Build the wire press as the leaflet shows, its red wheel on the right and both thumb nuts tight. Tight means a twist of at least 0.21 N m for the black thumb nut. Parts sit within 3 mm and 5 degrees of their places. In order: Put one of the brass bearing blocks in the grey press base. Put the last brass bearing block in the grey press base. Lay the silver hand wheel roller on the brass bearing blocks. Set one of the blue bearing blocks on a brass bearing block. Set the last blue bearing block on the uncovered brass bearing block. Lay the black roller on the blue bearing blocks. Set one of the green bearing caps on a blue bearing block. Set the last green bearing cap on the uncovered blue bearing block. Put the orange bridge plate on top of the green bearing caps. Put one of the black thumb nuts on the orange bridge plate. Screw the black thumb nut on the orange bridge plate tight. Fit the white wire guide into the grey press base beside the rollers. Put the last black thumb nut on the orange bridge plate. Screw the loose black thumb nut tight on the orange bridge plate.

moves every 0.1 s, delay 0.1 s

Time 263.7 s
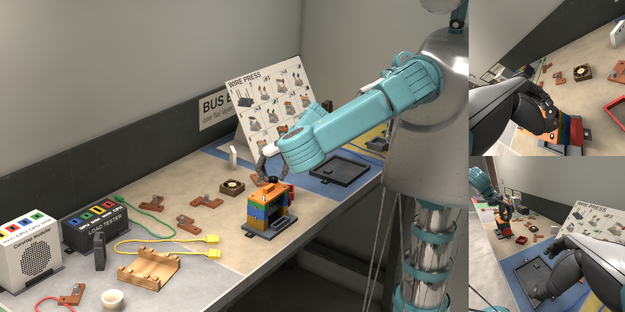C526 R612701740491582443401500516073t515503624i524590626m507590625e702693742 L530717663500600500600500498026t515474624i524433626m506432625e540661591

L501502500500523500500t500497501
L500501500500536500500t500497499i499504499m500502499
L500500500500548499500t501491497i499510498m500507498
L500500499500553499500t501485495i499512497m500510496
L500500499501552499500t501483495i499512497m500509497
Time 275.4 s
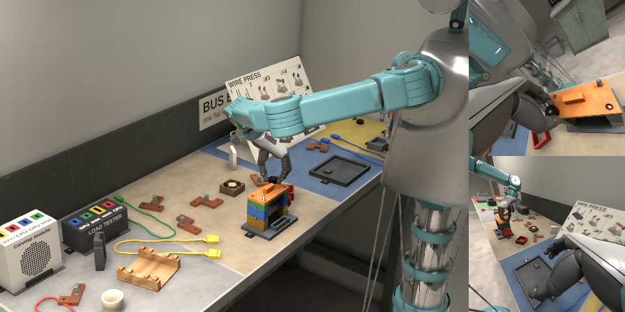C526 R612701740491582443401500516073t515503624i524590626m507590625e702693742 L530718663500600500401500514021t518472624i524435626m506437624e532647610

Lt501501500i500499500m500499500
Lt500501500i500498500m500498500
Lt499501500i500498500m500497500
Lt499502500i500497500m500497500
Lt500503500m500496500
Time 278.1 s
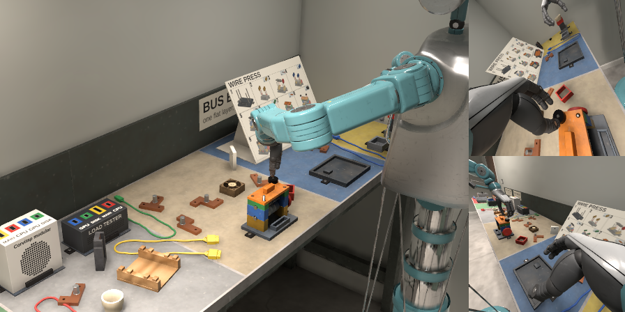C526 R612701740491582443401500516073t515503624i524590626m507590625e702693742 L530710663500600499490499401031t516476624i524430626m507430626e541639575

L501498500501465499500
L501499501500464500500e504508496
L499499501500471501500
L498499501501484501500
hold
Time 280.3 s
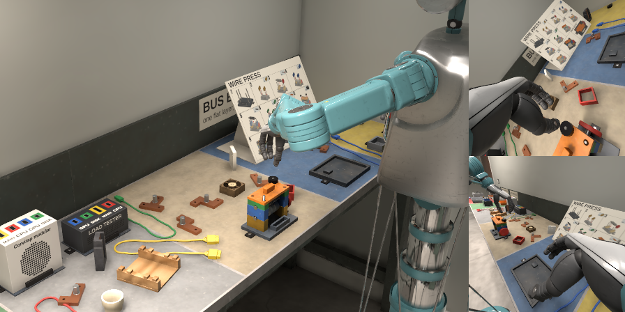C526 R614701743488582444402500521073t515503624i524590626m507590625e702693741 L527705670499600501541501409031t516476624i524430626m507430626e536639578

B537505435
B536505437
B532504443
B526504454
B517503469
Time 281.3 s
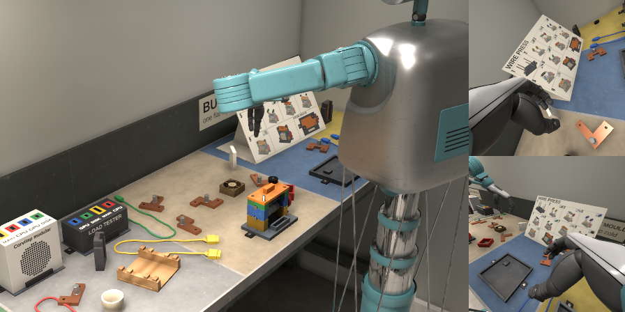C526 R622701764472582450412500548073t515503624i524590626m507590625e706693736 L518705719500600500514500401031t516476624i524430626m507430626e500639627

hold
hold
hold
Lt499503501i499496501m499503498
Lt499513502i497485502m498516488
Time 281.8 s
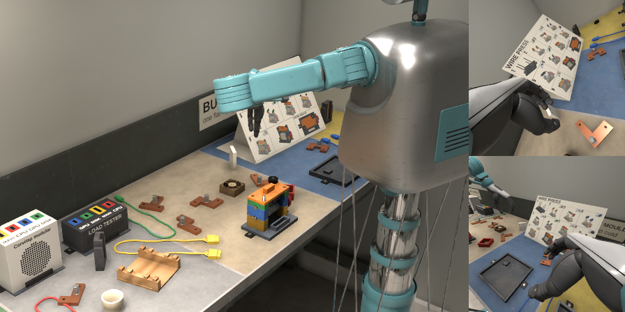C526 R622701764473582449412500547073t515503624i524590626m507590625e706693736 L518705719500600500514500401031t516476624i524430626m507430626e500639627

Lt499526501i496475501m499526469
Lt500530498i494473497m500522459
Lt501523496i494480495m501508467
Lm501501480
hold
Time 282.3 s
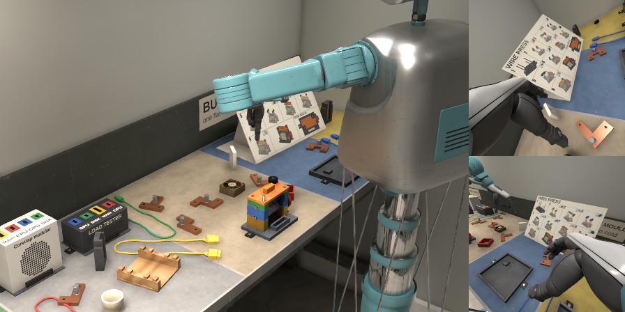C526 R621701765473582449412500548073t515503624i524590626m507590625e706693736 L518705719500600500514500401063t515507625i518401626m506457584e500639627

Li499495498m500501496
hold
Lm500500499
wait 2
L499501502501500501500t500490501i500503500
L498503505501499503500t500489501i500504500
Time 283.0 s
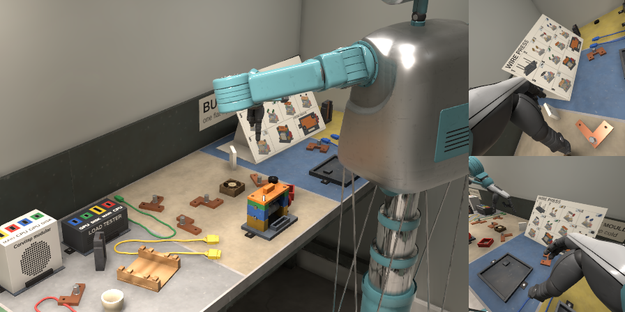C526 R621701765473582449412500548073t515503624i524590626m507590625e706693736 L518705719500600500514500401069t516511623i516399625m506456575e500639627

L495507510503499506500t500490501
L493510514504498509500t499495501
L492514518505497511500
L490517521506496514500
L489520522507496515500t500496500i499494498
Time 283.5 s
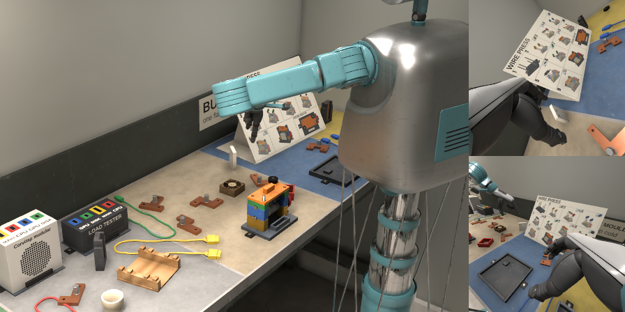C526 R621701765473582450412500548073t515503624i524590626m507590625e706693736 L514710726486599506517509402053t515499625i516407627m506456575e500644632

L490521522507496515500t501490500i500501500m500500497
L491520519506496514500t501500500i499496498m500500499
L492517516505496512500t500503500i500495498m500500501
L494513512504497509500
L497509509503498506500i500495498m500500501
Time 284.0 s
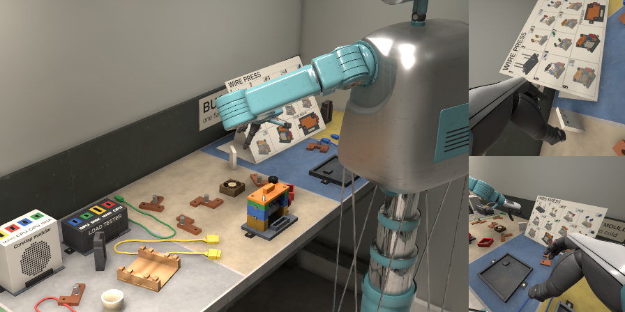C526 R621701765473582450412500548073t515503624i524590626m507590625e706693736 L508719736462592514520523405050t515497625i515407627m506456574e502656642

L499504504502499503500i500496498
Li500496498
L500500500t500494500i500498499m500500499
Lt500501500i500493498m500500499
Li500495498m500501500
Li500495498m500500501
Li500496498
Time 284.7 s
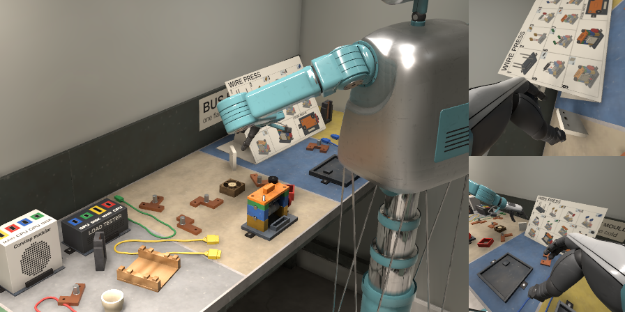C526 R621701765473582449412500548073t515503624i524590626m507590625e706693736 L508721738459590516520526406051t515498625i515406627m506457574e503660644

Li500496498
Li500496498
Lt500499500i500494499m500500499
Lt500490500i500502500m500500497
Lt500483500i500511501
Lt501481500i501515502m500500497
Lt500508499i500489497m500500502
Li500484496
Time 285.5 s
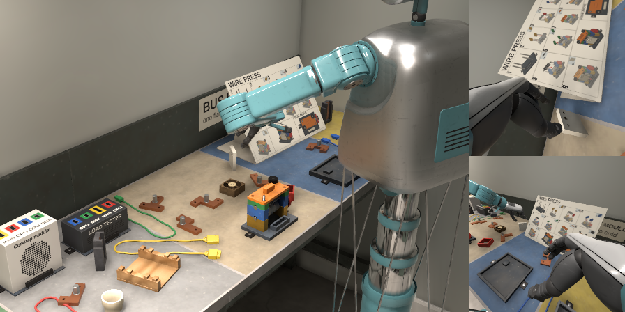C526 R621701765473582449412500548073t515503624i524590626m507590625e706693736 L508721738459590516520526406029t516482625i516420629m506456571e503660644

L499500499
hold
hold
hold
Lt500495501i500496499
Lt501487501i500504501m500500497
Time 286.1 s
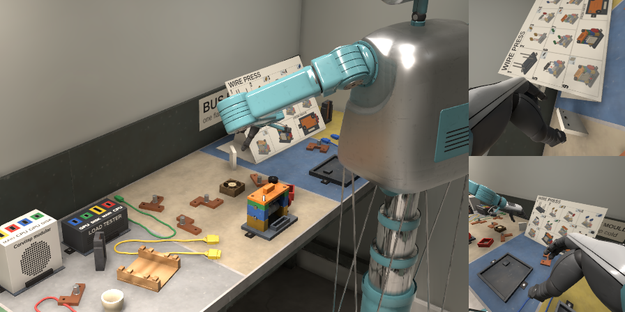C526 R621701765473582449412500548073t515503624i524590626m507590625e706693736 L508721738459590516520526406051t515498624i516407627m506456574e503660644

Lt500501500i500496498m500500501
Lm500500501
Li499493498
Lt500504500
hold
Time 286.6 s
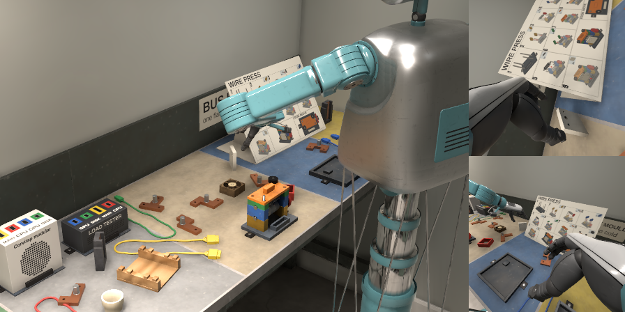C526 R621701765473582449412500548073t515503624i524590626m507590625e706693736 L508721738459590516520526406052t515499624i515407627m506456574e503660644

hold
Lt500493501i500498500m500500499
Lt500485500i500506501m500500497
Lt501479499i501514501
Lm500500497
Lt500513499i500489497m500500502
Lt499519500i499487497
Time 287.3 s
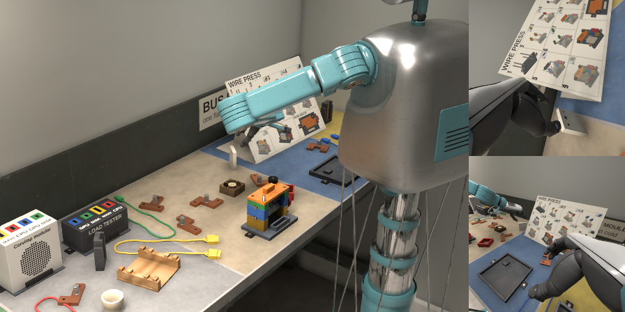C526 R621701765473582449412500548073t515503624i524590626m507590625e706693736 L508721738459590516520526406026t516479624i516419628m506456571e503660644

Li499490497
L499502501i500500499
L498506501
L495512502
L491519503
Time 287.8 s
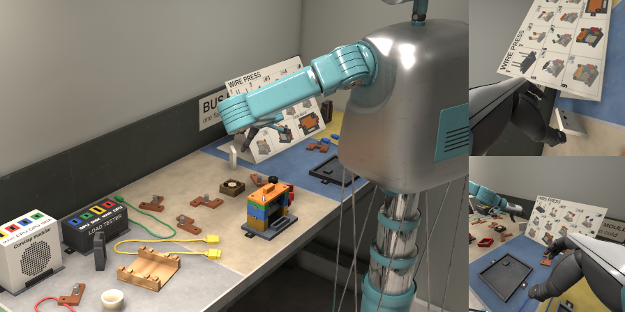C526 R621701765473582449412500548073t515503624i524590626m507590625e706693736 L507723738459590516520526406052t515499624i515407625m506456574e503660644

L489523504499499501500e503507508
L489524504
L491521504
L494515502
L496508501
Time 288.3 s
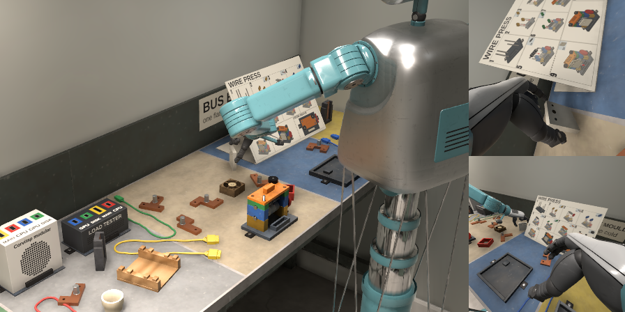C526 R621701765473582449412500548073t515503624i524590626m507590625e706693736 L502734740458589515521525405052t515499624i515408625m506456574e505664647

hold
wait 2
Lt500494500i500505500
hold
Lt500494500i500505500
Lt500495500i500505500
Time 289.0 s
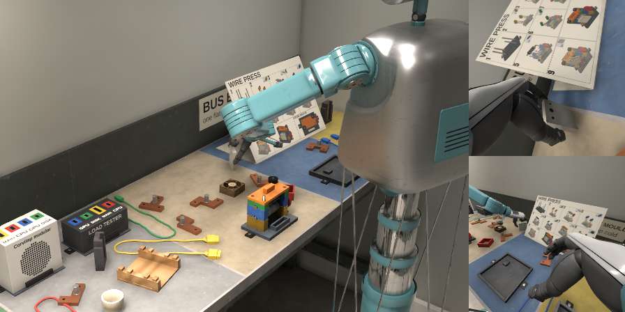C526 R621701765473582449412500548073t515503624i524590626m507590625e706693736 L501735740458589515521525406046t515495624i515411625m506456574e506665648

Lt500495500i500505500
Lt500495500i500505500
Lt500500501i500501500
Lt500494500i500506500m500500499
Lt501487499i501513499m500500497
Lt501482498i501518498
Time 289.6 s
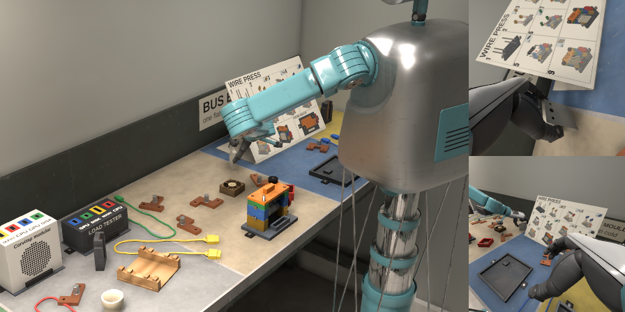C526 R621701765473582449412500548073t515503624i524590626m507590625e706693736 L501735740458589515521525406038t515490625i515417625m506456573e506665648

L500499500m500500497
L500498500t501482498i501519498m500500497
L500493500m500500497
L500485501i502518498m500500497
L500478501
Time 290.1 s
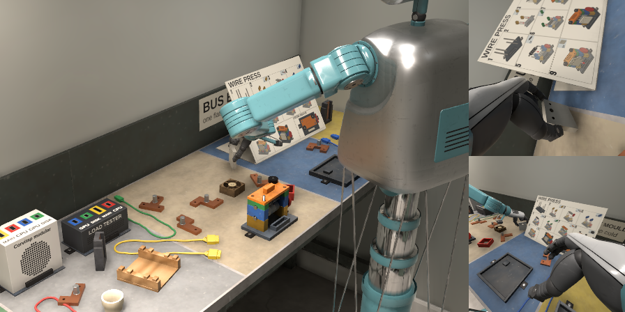C526 R621701765473582449412500548073t515503624i524590626m507590625e706693736 L501733740458589515521525406037t515489625i515418625m506456568e505664647

L500473500m500500497
L500474499
L500478500m500500497
L500485500
hold
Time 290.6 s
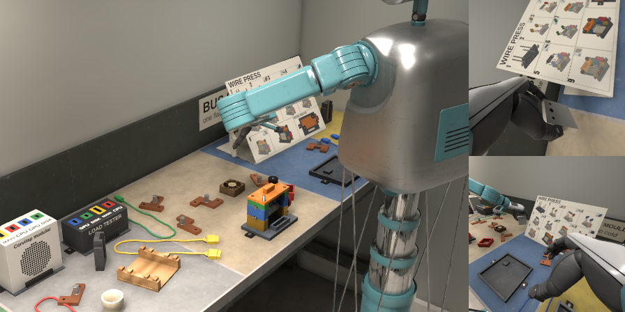C526 R621701765473582449412500548073t515503624i524590626m507590625e706693736 L501721740458589515521525406037t515489625i515418625m506456564e503659645

Lm500499499
L500500500
hold
Rt500502500i500499500m500498500
R500501503501501499500t500508500i500494500m500492500 L499497498500501500500
R501501508503502498500t500512500i500489500m500488500 L497494495500503500500
R501503516506504497500t500511500i500489500m500493500 L498487492500505500500
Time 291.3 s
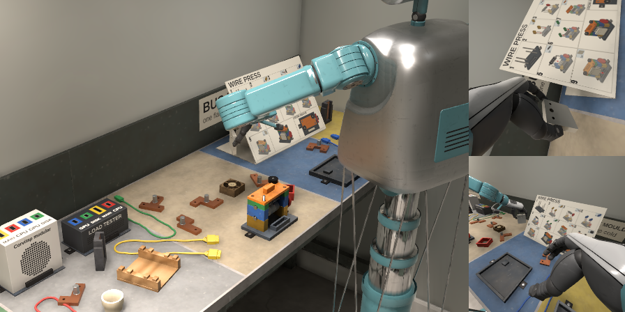C526 R621701765473583450412500548064t515507624i524587626m507585625e706693737 L501719740458589515520525405037t515489625i515418625m506455563e502658645

R501505524508507495500t500504500i500496500m500495500 L503481490501507499500e495481485
R502508533510509493500t500503500i500497500m500497500 L512475492501509500500
R503510540512511492500t501503500i500497500 L521474496500511500500
R503512545513511491500t501500500i500498500 L532477504500512500500
R502514547512511491500t500503500i500497500m500498500 L539481511500513499500
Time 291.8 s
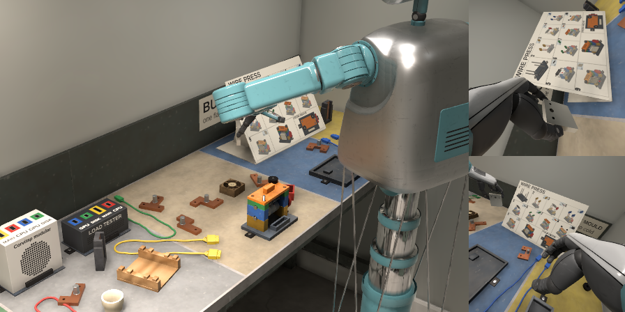C526 R623705782477592469420500561047t515516624i524577626m507577625e705691741 L507708737461589522505526404037t515489625i515418625m506455563e500650638

R502517548511510491500t499500500i500500499m499500500 L544486516500513499500
R502519549511510491500m500501500 L543489519500512500500
R503520549510509491500i500501500m500501500 L541492518500511500500
R502521549509508492500 L536494516500510500500e501505524
R502523548507507492500 L527496513500508499500e500501520
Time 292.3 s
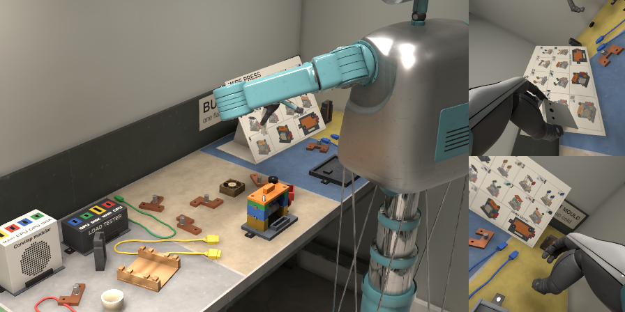C526 R625715808489599489432500573046t515516624i524577625m506577625e699689749 L529702745467589530484526405037t515489625i515418625m506455563e500652646

R502524548506507493500t501500500 L519497509500506499500
R502524545505505495500 L510499505
R502522540505504496500
R502518530504503497500
R500513520502502498500
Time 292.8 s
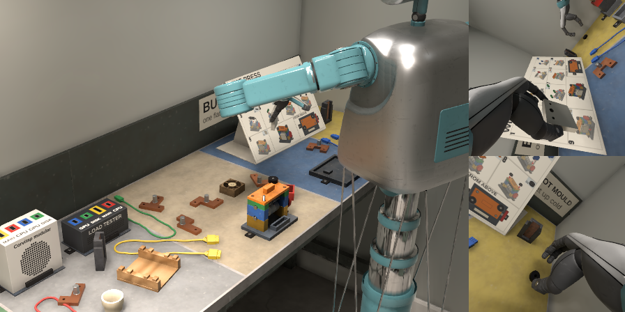C526 R627727831499600499440500580046t515516624i524577626m506577625e689687757 L536701749470590532478526406037t515489625i515418625m506455563e501653653

R500507511
hold
R500501500
hold
hold
hold
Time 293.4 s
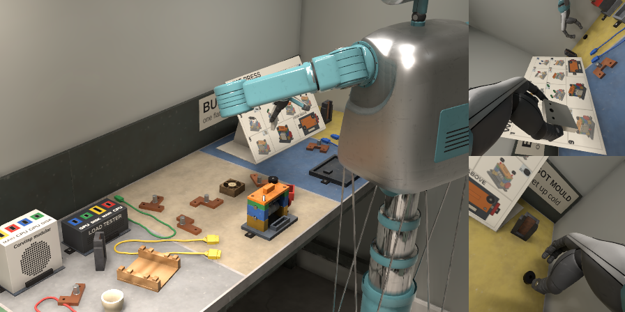C526 R627729835500600500440500580046t515516624i524577626m506577625e685686760 L536701749470590532478526406037t515489625i515418625m506455563e501653653

R501504500
R501510501
R502519501
R502525501501500500500 Lt502482498
R502528501
R502526501
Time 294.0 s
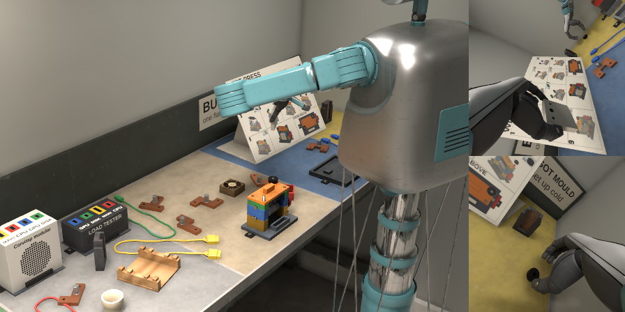C526 R627736836500600500440500580046t515516624i524577626m506577625e684687758 L536701749470590532478526406037t515489625i515418625m506455563e501653653

R501519500
R500512500
hold
R500501500
hold
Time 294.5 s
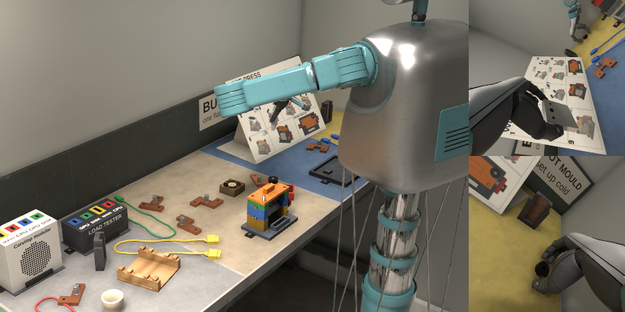C526 R628745836500600500440500580046t515516624i524577626m506577625e682688758 L536701749470590532478526406037t516489625i515418625m506455563e501653653

hold
Rt500505500i500495500m500495500
hold
Rt500505500i500494500m500495500
Rt500504500i500494500m500495500
Rt500504500i500494500m500495500
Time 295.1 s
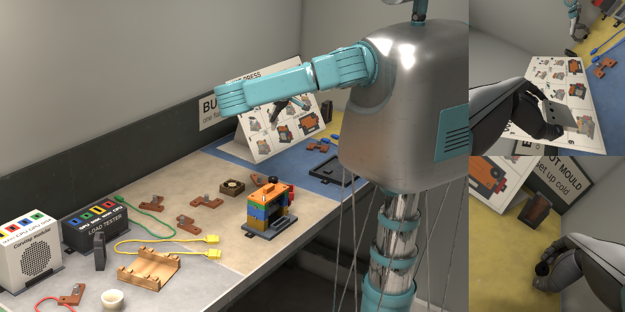C526 R628745836500600500440500580037t515521625i524572626m506573625e682688758 L536701749470590532478526406037t516489625i515418625m506455563e501653653

Rt500504500i500494500m500495500
Rt500505500i500494500m500495500
Rt499505500i500494500m500495500
Rt499500500i500499500m500495500
Rt500503499i499497499m500499499
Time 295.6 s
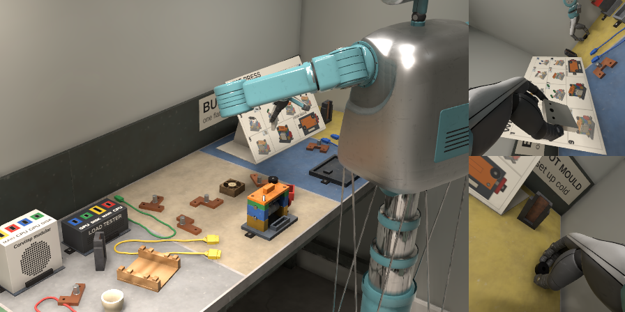C526 R628745836500600500440500580025t515525625i524564626m506565626e682688758 L536701749470590532478526406037t516489625i515418625m506455563e501653653

Rt501511497i499495498m500497498
Rt502518495i499491497m500494497
R500499500t502519495i499490497m500493497
R500497500i498490497m500492497
R500490500t502518495
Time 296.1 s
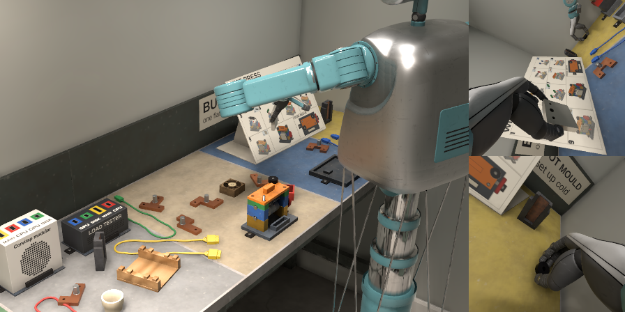C526 R628745836500600500440500580023t515526624i525563625m507564625e682688758 L536701749470590532478526406037t516489625i515418625m506455563e501653653

R500481500
R501472497500499500500
R502464492500496500500
R503460485500492500500
R505459476499489500500t502520495i498489497m499492497
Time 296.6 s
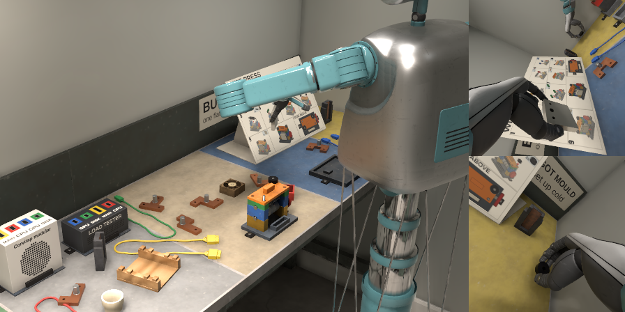C526 R628734834500600501439499579022t515527624i524563625m507564625e687687758 L536701749470590532478526406037t516489625i515418625m506455563e501653653

R506461469499485500500t502520494
R507464464499483500500
R508466461499482500500 Lt500482498
R508467459499481500500
R508468458499481500500
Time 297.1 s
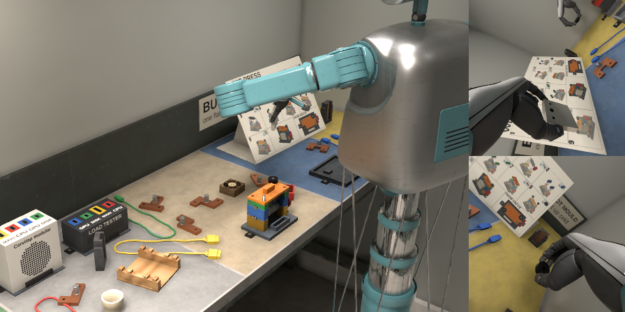C526 R631714819500600501421500561022t515527624i524564626m506564625e701683756 L536701749470590532478526406037t516489625i515418625m506455563e501653653

R508470458499481500500e522490495
R508472459499482500500e519491495
R508475462499484500500
R507481468499487500500
R505487476499490500500
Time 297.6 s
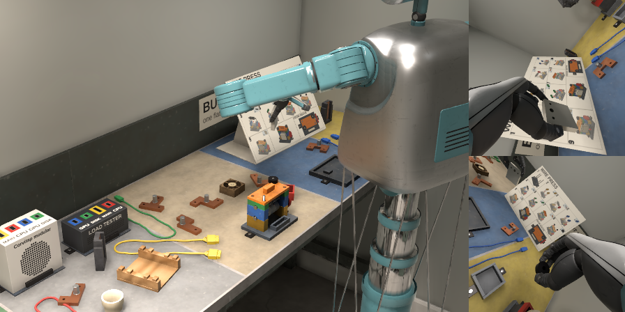C526 R635699798500600501406500533022t516527624i524564626m506564625e712678754 L536701749470590532478526406037t515489625i515418625m506455563e501653653

R503492486499494500500
R501497494499497500500
R500499499
hold
hold
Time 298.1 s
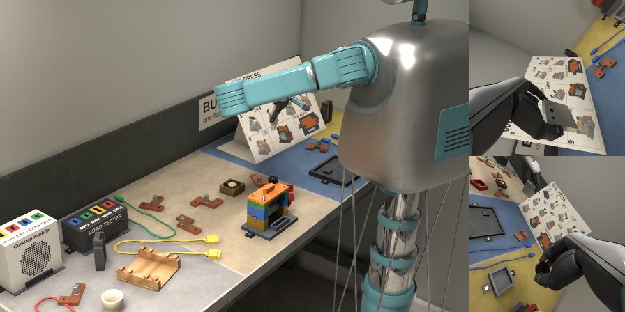C526 R637695790500600500403500523022t516527624i524564626m506564625e715676753 L536701749470590532478526406037t515489625i515418625m506455563e501653653

B499501501
B497506505
B494513511
B490521517
B486528522
